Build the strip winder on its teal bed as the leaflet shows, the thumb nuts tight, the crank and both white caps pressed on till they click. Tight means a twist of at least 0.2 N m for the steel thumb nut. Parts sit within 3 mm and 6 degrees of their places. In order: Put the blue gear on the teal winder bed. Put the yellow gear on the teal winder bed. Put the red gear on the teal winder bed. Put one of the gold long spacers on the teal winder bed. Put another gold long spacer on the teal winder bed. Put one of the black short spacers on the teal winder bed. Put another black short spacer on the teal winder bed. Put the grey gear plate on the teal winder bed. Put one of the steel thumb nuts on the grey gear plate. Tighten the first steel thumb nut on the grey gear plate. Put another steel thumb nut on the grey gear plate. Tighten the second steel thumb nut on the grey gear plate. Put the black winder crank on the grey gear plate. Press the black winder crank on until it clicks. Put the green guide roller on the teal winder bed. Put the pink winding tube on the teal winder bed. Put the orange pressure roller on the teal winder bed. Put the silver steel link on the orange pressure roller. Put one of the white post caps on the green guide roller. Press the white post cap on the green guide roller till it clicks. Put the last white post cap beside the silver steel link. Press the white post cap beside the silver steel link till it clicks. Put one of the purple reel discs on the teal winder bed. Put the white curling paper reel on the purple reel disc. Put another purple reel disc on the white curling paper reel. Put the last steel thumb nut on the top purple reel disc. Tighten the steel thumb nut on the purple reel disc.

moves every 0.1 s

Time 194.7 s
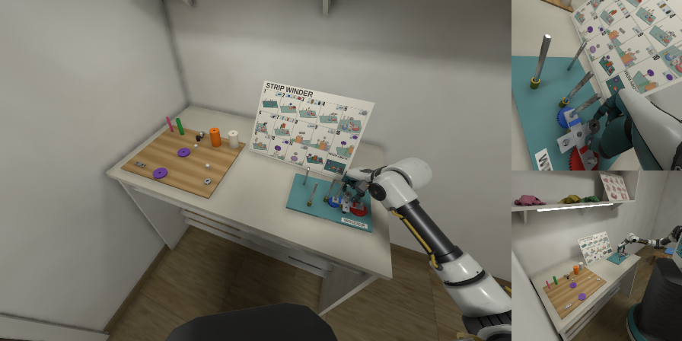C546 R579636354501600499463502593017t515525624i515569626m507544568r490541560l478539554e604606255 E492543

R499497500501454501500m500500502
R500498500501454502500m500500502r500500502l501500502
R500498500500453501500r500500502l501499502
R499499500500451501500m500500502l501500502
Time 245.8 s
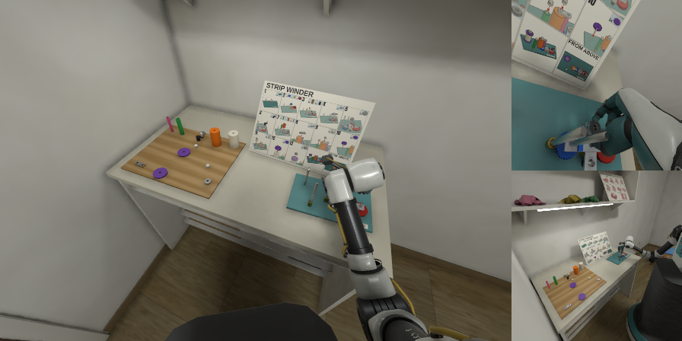C546 R580638354499600500567500574008t508530624i518563625m507544566r490541558l479540552e566628265 E492543

R499498499t514528489i502474489l500501499
Rt515528490m500501498r500501499l500501499
Rt513524492i502478491
R499498499500500500500t506510498i501490498m500501500
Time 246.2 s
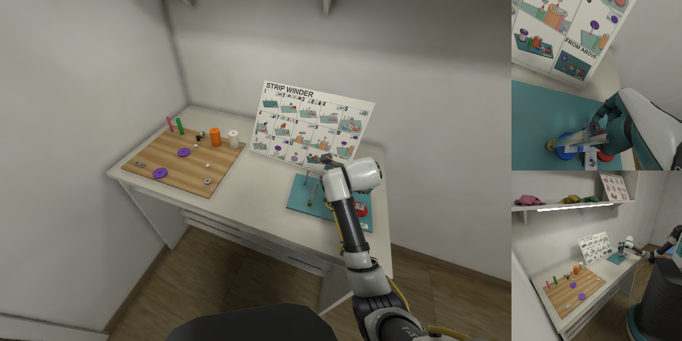C546 R580638354500600500569500572009t509530624i516563625m507545563r490542556l478541551e565628266 E492543

Rt499500500i501500500m500499501r500499500l500499501
Rt498497500i501503500
Rt499496500i501504500
Rt503493500i500506500m500499504r500499502l500500502
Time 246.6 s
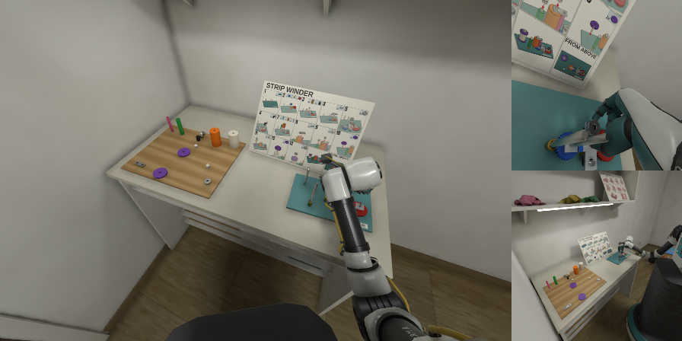C546 R580638354500600500569500572013t508528624i517566626m507544564r490541557l478540552e565628266 E492543

R499499499t506494500i499505500m500500506r500499506l501499505
Rt507495500i498502499m499500506r500500505
R499498499t507497500m499500506r500500503l500500502
R499486499t506498501i499499500r500500502l500500502
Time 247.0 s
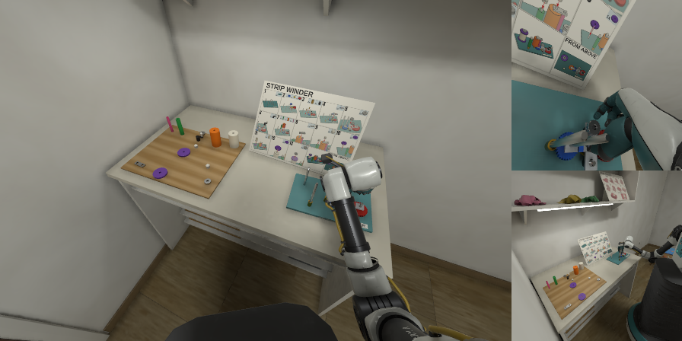C546 R580638354499600500569501573020t515522624i516570625m506543571r491540562l479539556e565628266 E492543

R499470499r500500502
R499459499m500501502l501499503
R499458500t498502500r500500502l500500502
R498458500t497503500
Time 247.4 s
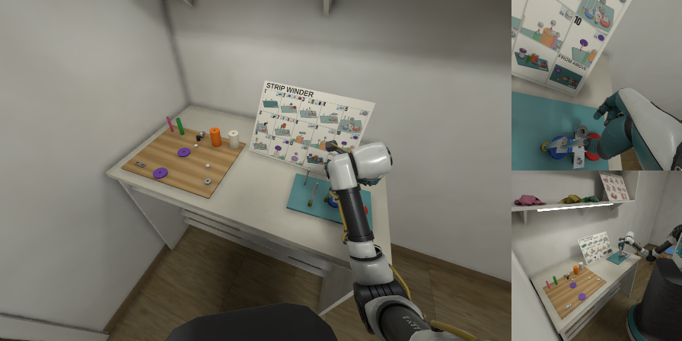C546 R580624354500600500569500572021t518521625i515570626m506544574r491540564l479539559e567625273 E492543

R496459501500499500500r499500502l500500501
R486465508500495500500
R474473516500490500500
R462486524500485500500
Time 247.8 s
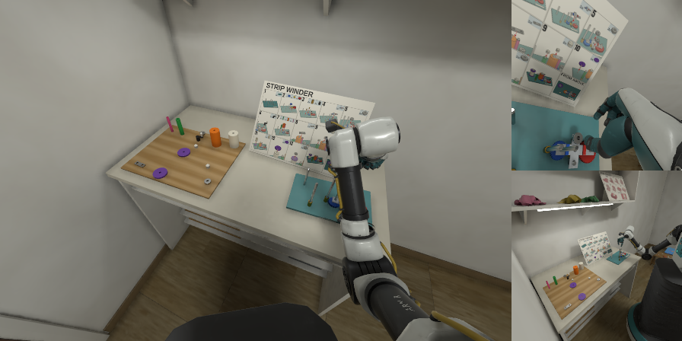C546 R574610358499600500563501577019t515524625i515570626m506544574r490540566l478539560e559620285 E492543

R457497528500483499500
R454504529500482499500
R454505529500482500500
R454505529501482500500
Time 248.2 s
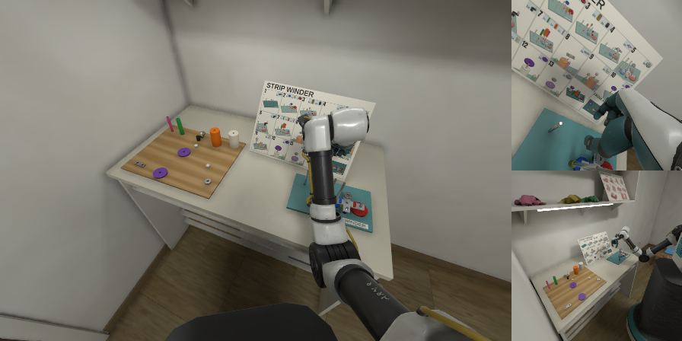C546 R556611370500600499542501591019t515524625i515570626m506544574r490540566l478539560e542617291 E492543

R454504529501482500500
R454505529501482500500
R454505529501482501500
R454505529501482501500
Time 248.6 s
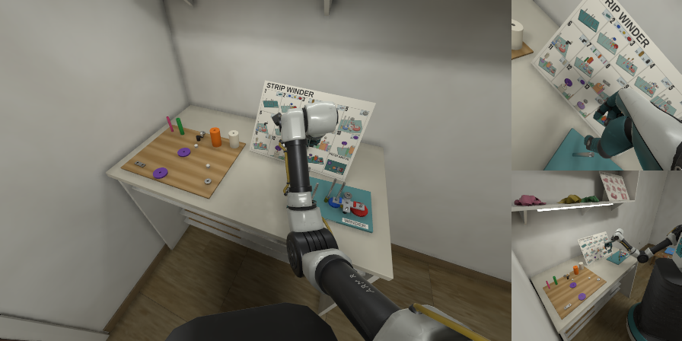C546 R538614383500600499517501599019t515524625i515570626m506544574r490540566l478539560e530612295 E492543

R454505530501481501500
R456511529501482500500
R460518526501484500500
R471532517500489501500
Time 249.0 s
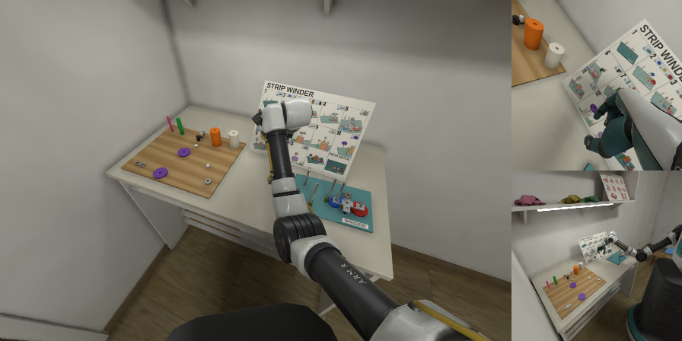C546 R519619395501600499491501600019t515524625i515570626m506544574r490540566l478539560e523604300 E492543

R486542508501495501500
R496535501
R500515499501500500500
hold
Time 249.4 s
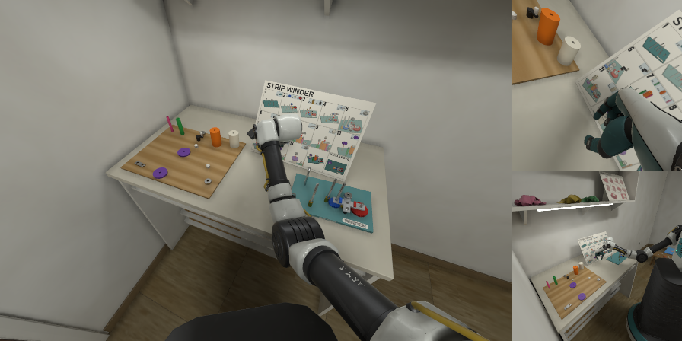C546 R516632397500600500486500599019t515524625i515570626m506544574r490540566l478539560e522606298 E492543

hold
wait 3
R500498498
hold
hold
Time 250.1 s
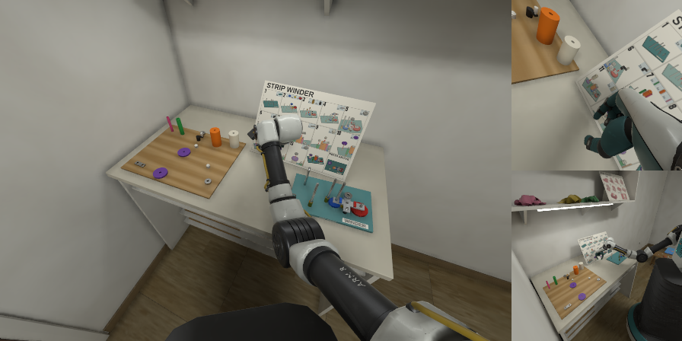C546 R516632397500600500486500599019t515524625i515570626m506544574r490540566l478539560e523607298 E492543

hold
B499502501
B496509506
B491520514
B485531521
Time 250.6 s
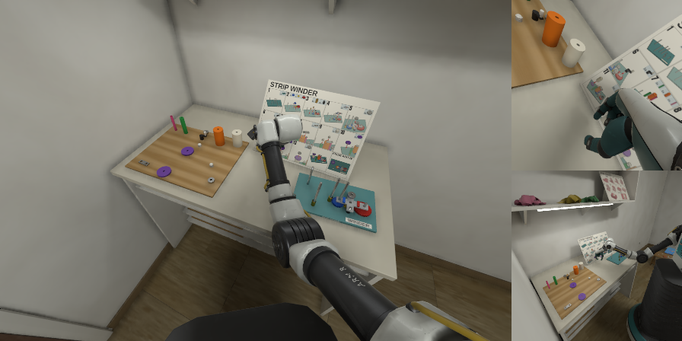C546 R515632397500600500486500599019t515524625i515570626m506544574r490540566l478539560e520607296 E492543

B481540527
B478546531
B478547532
R502499500 B479545531
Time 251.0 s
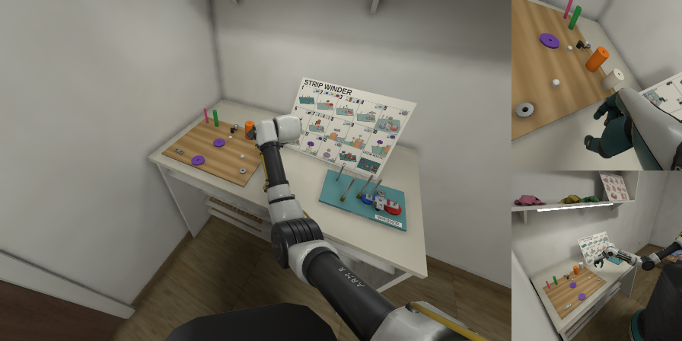C546 R516631397500600500486500599019t515524625i515570626m506544574r490540566l478539560e523607298 E492543

B481539527
B485531521
B491520514
hold
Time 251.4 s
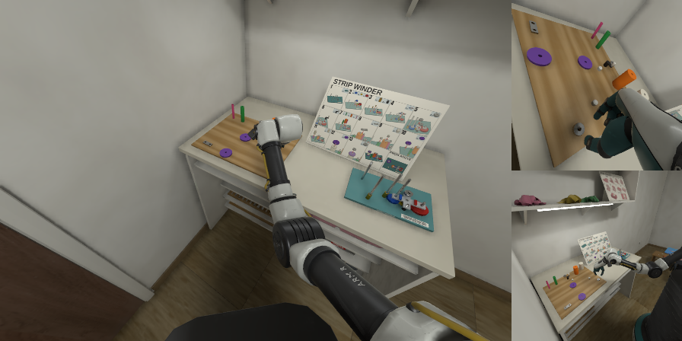C546 R517631398501600500486500599019t515524625i515570626m506544574r490540566l478539560e524607299 E492543

hold
hold
hold
hold
